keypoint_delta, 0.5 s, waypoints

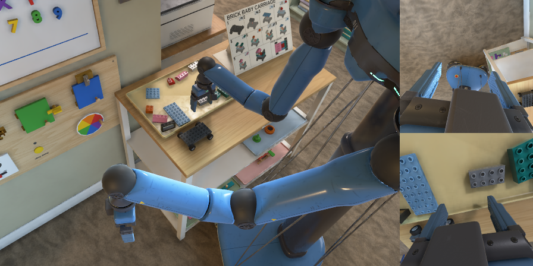R 98 1102 1000, 0 100 0, 82 0 58, 80. L -126 894 364, 0 100 0, -16 0 99, 94. Base. Camera 1155, 7 79 60, 100 -8 0

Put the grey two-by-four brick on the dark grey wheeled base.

R512500560507500502493500498 L500500499 B500500500
